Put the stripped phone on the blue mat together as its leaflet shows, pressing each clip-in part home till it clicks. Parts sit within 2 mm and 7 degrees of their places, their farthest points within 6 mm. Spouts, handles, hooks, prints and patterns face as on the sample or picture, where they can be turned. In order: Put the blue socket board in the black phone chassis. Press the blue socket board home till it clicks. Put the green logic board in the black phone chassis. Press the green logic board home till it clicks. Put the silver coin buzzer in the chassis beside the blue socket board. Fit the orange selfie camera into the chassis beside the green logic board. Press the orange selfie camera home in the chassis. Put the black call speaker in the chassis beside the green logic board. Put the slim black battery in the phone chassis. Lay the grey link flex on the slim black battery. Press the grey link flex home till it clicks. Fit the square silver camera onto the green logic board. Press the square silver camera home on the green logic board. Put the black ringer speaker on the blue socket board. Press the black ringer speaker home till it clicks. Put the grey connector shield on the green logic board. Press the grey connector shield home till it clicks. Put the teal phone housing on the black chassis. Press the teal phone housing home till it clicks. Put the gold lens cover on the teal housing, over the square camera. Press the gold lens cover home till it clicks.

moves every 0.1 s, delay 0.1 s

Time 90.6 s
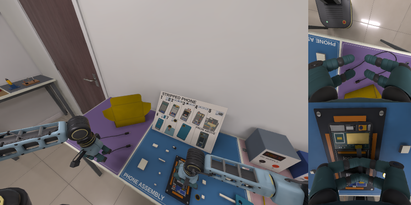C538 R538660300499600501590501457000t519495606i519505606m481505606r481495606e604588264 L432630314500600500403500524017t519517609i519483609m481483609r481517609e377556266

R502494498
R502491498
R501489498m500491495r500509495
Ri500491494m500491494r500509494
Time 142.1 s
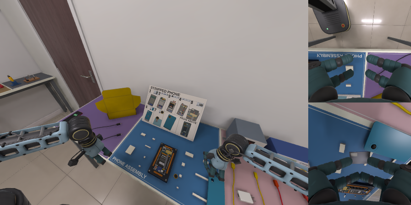C538 R563648312483599498503499400027t519479609i519522609m481506609r481494608e616578252 L434630313500600500410500543023t518520609i519480609m481480609r481520609e376557266

R414499530501439501500
R414498530501440501500
R417499529502441501500
R422500527502445501500
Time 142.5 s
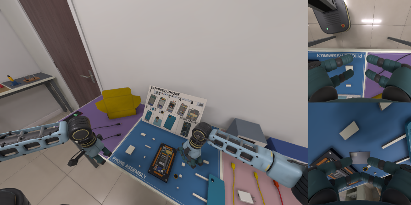C538 R537648321487598488563499422027t519479609i519522609m481506609r481494608e597581273 L434630313500600500410500543023t518520609i519480609m481480609r481520609e376557265

R437507521502456501500
R455515514501468501500
R475519508
R489518503501491501500
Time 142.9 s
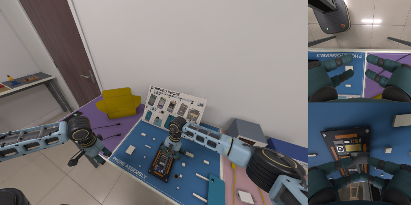C538 R521652327492598483588499453027t519479609i519522609m481506609r481494608e579582283 L434630313500600500410500543023t518520609i519480609m481480609r481520609e377557265

R497513501
R499507499501499500500t500502499
Ri500497499m500498499r500502499
hold
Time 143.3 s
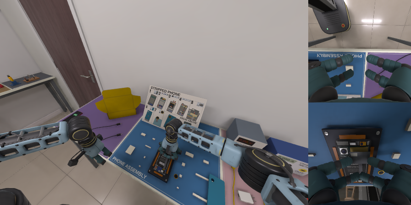C538 R519655327492598484590500456027t519479609i519522609m481506609r481494608e576584283 L434630313500600500410500543023t518520609i519480609m481480609r481520609e376557265

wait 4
R502499499
hold
R502499499
hold
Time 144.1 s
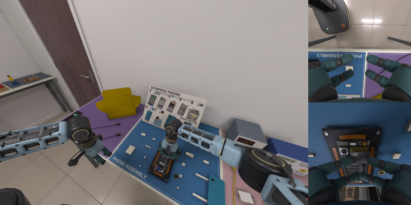C538 R519655327492598484590500456027t519479609i519522609m481506609r481494609e576584283 L434630313500600500410500543023t518520609i519480609m481480609r481520609e376557265

hold
R501501500501501500500
R501502502501503500500
R501504502
R500505501
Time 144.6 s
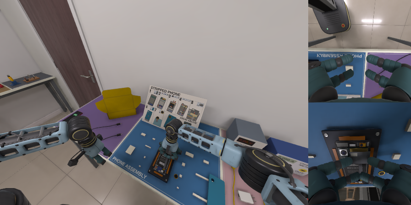C538 R520656328492599485589500454027t519479609i519522609m481506609r481494609e576584283 L434630313500600500410500543023t518520609i519480609m481480609r481520609e376557265

R500505500
R500505499
R501504499
hold
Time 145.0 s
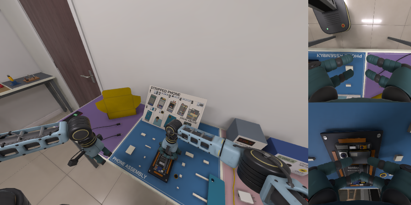C538 R519657328492599485588500453027t519479609i519522609m481506609r481494609e576584283 L434630313500600500410500543023t518520609i519480609m481480609r481520609e376557265

hold
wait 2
Rt500501499i500498499m500499499r500501499
R501499498t500501500i500501500m500500501r500500501
R501497498t500498500i500502500m500502500r500498500
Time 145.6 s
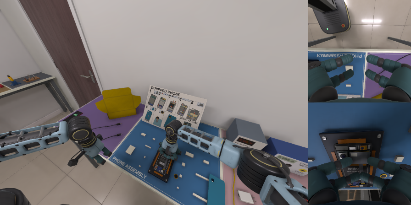C538 R520658328492599485588500453027t519479608i519522609m481507609r481493609e576585283 L434630313500600500410500543023t518520609i519480609m481480609r481520609e376557265

R501495499t500496501i500504501m500504500r500496500
R501492499t500494503i500505503m500514500r500486500
R501491499t500497501i500502501m500516500r500484500
R500492499t500500499i500499499r500487500
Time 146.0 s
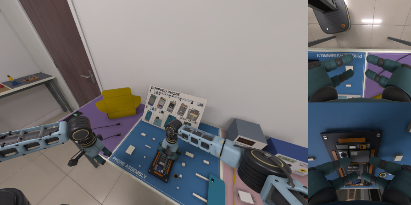C538 R519656328492599485588500453036t519474611i519526611m481518610r481483609e576584283 L434630313500600500410500543023t518520609i519480609m481480609r481520609e376557265

Rt500501499
Ri500499499m500503500
hold
hold
hold
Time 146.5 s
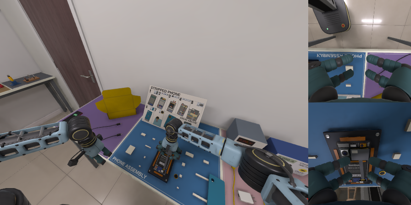C538 R519655328492599485588500453034t519475610i519525609m481524609r481476609e576583283 L434630313500600500410500543023t518520609i519480609m481480609r481520609e376557265

R501500498t500505500i500495500m500495500r500505500
R501501497500500501500
R501502497t500505500i500495500m500495500r500505500
R501502497t500505500i500495500m500495500r500505500
R501502498t500505500i500495500m500495500r500505500
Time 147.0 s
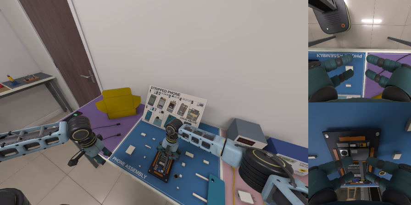C538 R519655328491598485588501453022t519481610i519519609m481519609r481481609e577584283 L434630313500600500410500543023t518520609i519480609m481480609r481520609e376557265

R501502498t500505500i500495500m500495500r500505500
R501502499t500505500i500495500m500495500r500505500
R501502499t500505500i500495500m500495500r500505500
R501502499t500505500i500495500m500495500r500505500
